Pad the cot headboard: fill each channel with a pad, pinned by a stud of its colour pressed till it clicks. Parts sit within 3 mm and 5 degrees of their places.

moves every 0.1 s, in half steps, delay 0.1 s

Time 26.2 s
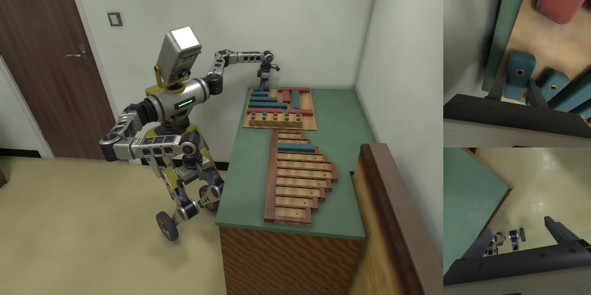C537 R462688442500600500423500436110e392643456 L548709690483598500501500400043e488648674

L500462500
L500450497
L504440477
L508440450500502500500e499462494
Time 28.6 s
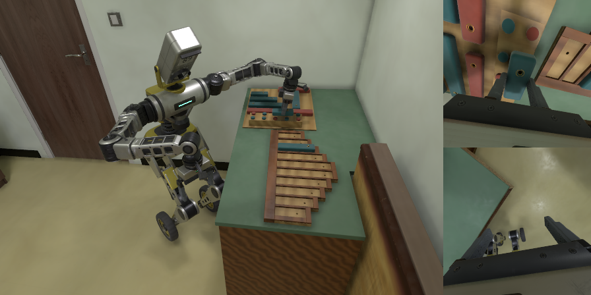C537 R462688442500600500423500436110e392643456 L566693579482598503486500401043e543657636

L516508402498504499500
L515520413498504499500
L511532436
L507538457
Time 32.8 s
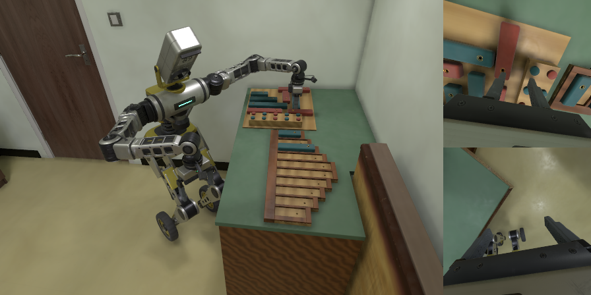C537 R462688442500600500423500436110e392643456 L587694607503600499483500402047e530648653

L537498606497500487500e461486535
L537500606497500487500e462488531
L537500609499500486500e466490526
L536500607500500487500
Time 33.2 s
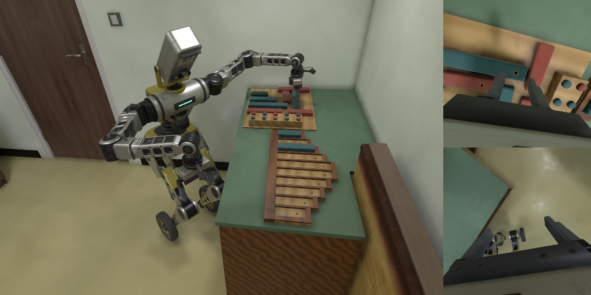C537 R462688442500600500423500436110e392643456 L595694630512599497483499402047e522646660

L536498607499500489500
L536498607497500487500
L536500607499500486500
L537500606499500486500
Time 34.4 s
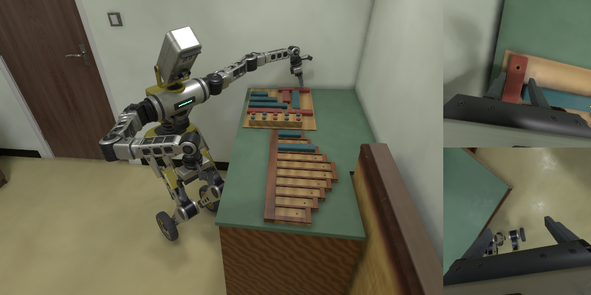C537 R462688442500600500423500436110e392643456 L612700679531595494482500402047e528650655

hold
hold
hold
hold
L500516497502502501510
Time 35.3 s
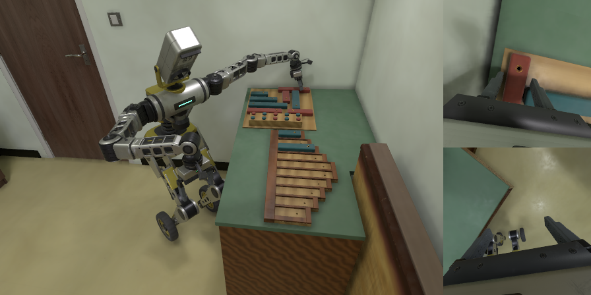C537 R462688442500600500423500436110e392643456 L611707679530595495481500402057e528651655

L500516500
L500508500
hold
hold
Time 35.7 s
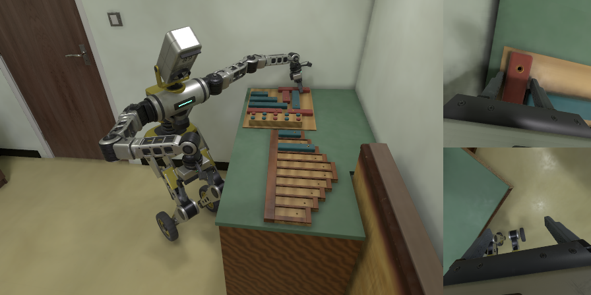C537 R462688442500600500423500436110e392643456 L611709679530595495481500402057e528652655

L500500500500500500460
L500500500500500500460
L500500500500500500460
L500500500500500500490
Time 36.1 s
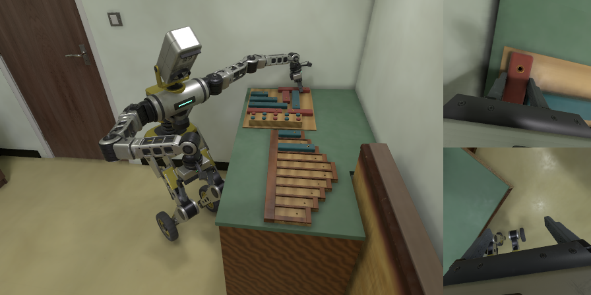C537 R462688442500600500423500436110e392643456 L611709679530595495481500402043e528652655

L500498500500500500490
L500488500500500500490
L500476500
L500462500
L498450496
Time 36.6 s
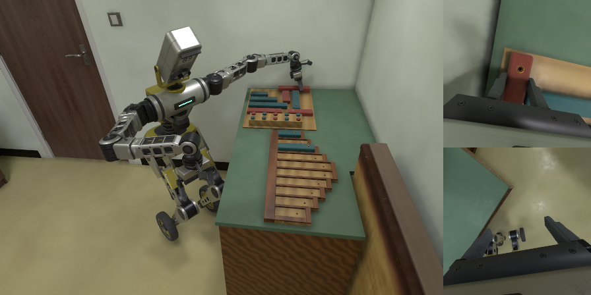C537 R462688442500600500423500436110e392643456 L612704679530595495481500402043e528650655

L495442475e484490516
L492440450
L490456421
L484480404
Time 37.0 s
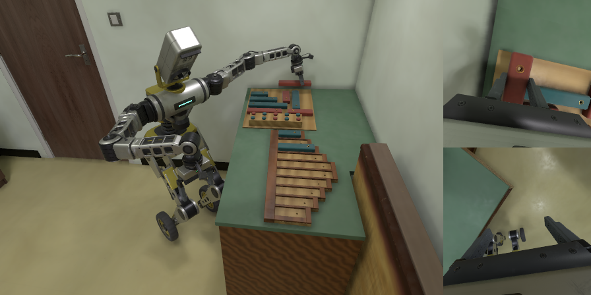C537 R462688442500600500423500436110e392643456 L610693669530595495482501402043e523647659

L483496392
L482500389
L482500389497500500500e495498503
L481500391e504504498
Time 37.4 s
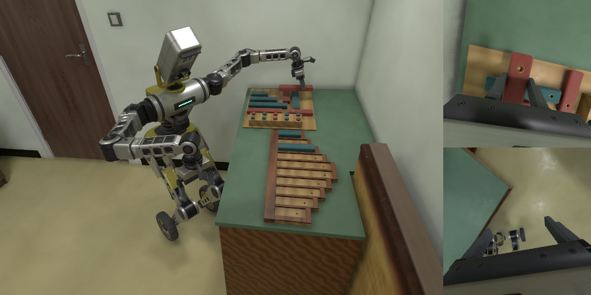C537 R462688442500600500423500436110e392643456 L606692646531595495482501402043e519645662

L483502392
L484500391
L482500389
L482500389
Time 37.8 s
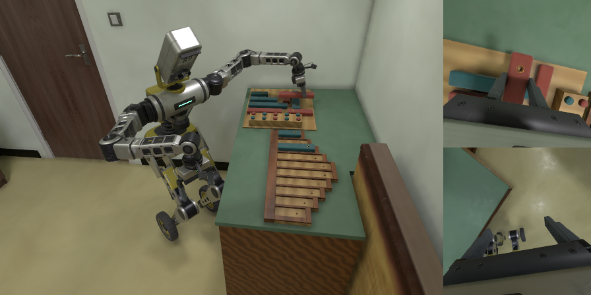C537 R462688442500600500423500436110e392643456 L603692623531595495482500402043e522646660

L483502392
L483500392
L483500392
L484500391
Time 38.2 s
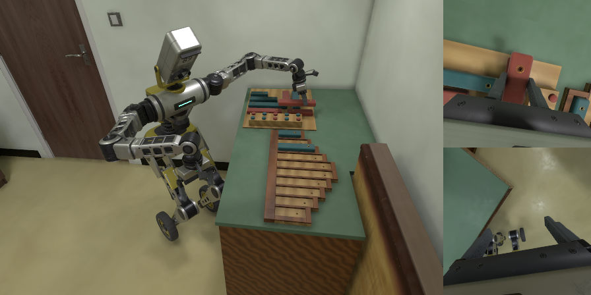C537 R462688442500600500423500436110e392643456 L599692600531595494482500402043e530649653

L484500391
L483500392
L483500392
L484500391e547522425
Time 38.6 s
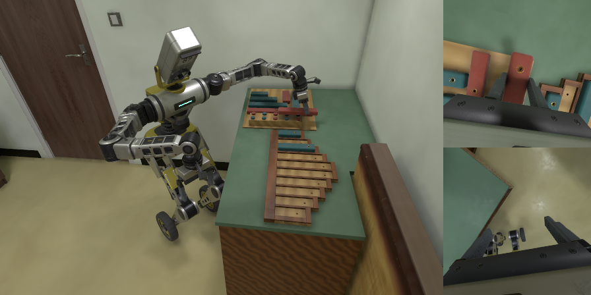C537 R462688442500600500423500436110e392643456 L595692577530595494482500402043e541656639

L484500391e541518419
L483498392
L483500392
L483500392
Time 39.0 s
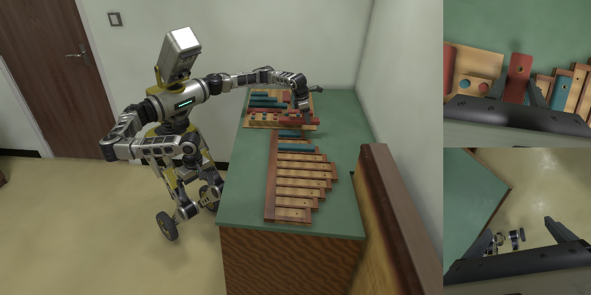C537 R462688442500600500423500436110e392643456 L592692554530595494482500402043e549659621

L483500392
L483500392
L483498392
L483500392
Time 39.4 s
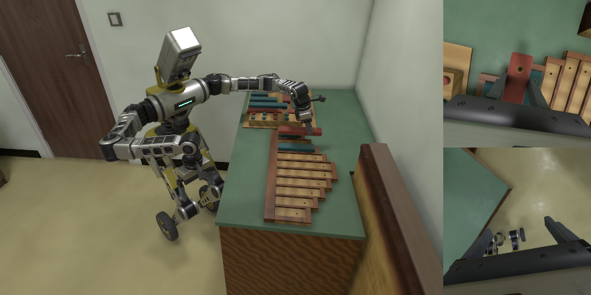C537 R462688442500600500423500436110e392643456 L588692531530595495482500402043e551661600

L484510401
L486520413
L491530435
L493538458
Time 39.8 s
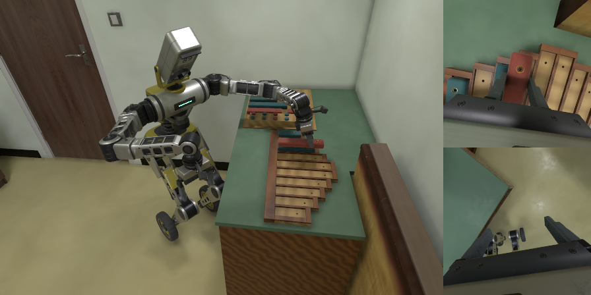C537 R462688442500600500423500436110e392643456 L585696512530595495482500402043e549661582

L497536479
L498526490
L498514496
L500506500
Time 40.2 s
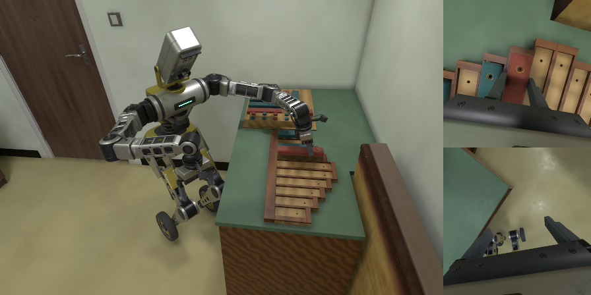C537 R462688442500600500423500436110e392643456 L584702509530595494482500402043e548664580

hold
hold
L500500500
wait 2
L500508500500498497500
L502514501499498494500
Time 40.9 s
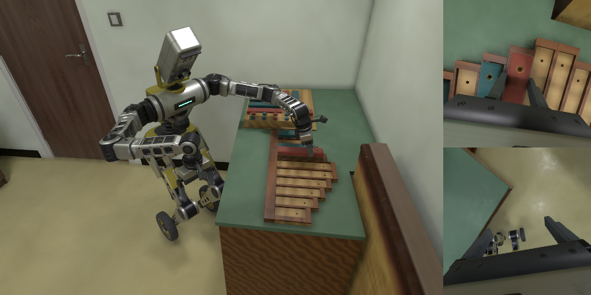C537 R462688442500600500423500436110e392643456 L584703509531595494482500402043e548664580

L502516501499498494500
L499514502
L496510502
L496508502500500500500
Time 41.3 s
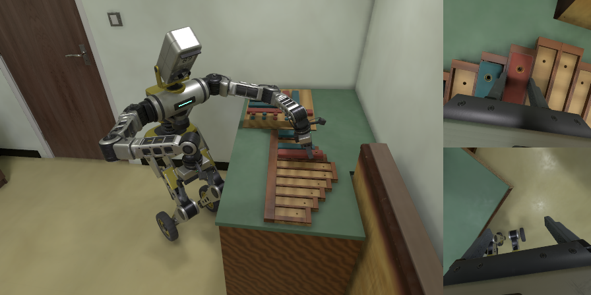C537 R462688442500600500423500436110e392643456 L584706510533594494483500401043e548666582

L498514499500500503500
L498518499501500506500
L498512499501500506500
L498508499
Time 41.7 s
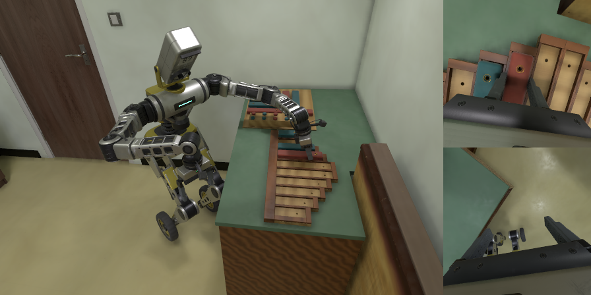C537 R462688442500600500423500436110e392643456 L584708510530595495483500402043e548666581

hold
hold
L498508499500500500510
L498508499500500500504
L502500504500498500500
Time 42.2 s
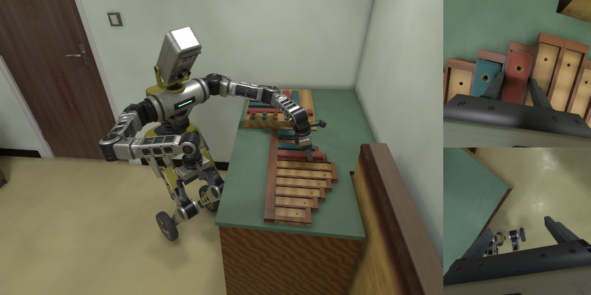C537 R462688442500600500423500436110e392643456 L584708509531595495482500402047e548667581

L502488504
L500476500
L500466497
L501456511500504500500
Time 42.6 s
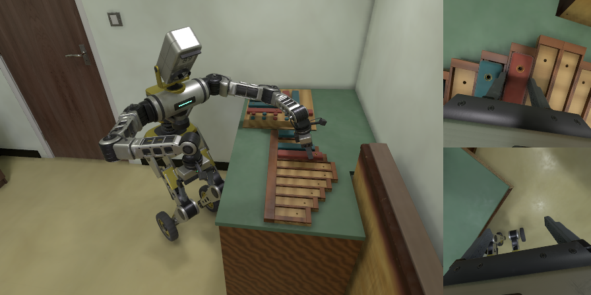C537 R462688442500600500423500436110e392643456 L584704509530595495483500401047e548665581

L505444535500508500500
L506446565500518503500
L505468588502530504500
L507488602502538504500
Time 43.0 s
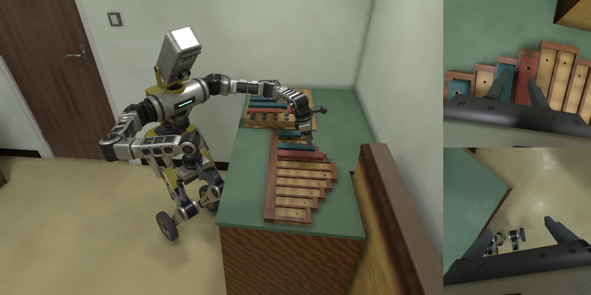C537 R462688442500600500423500436110e392643456 L585694522529595491470500405047e551661593

L509498606502540504500
L509500609502540504500
L507500607502542504500
L507500607502542504500
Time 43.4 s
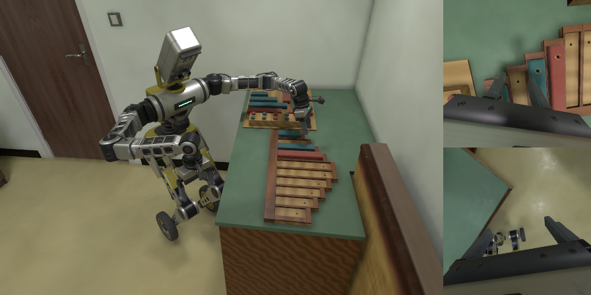C537 R462688442500600500423500436110e392643456 L587694544523596485443500418047e549661618

L507500607503540503500
L507502607503540503500
L507500607503542503500
L509500609505542504500
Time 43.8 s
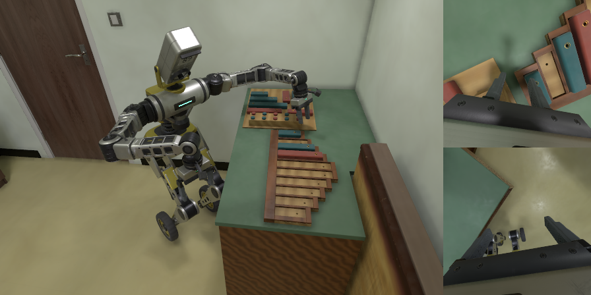C537 R462688442500600500423500436110e392643456 L588694567516597480421500438047e542656637

L509500609505540504500
L507502607503540503500
L506502609504542501500
L508500610504542501500
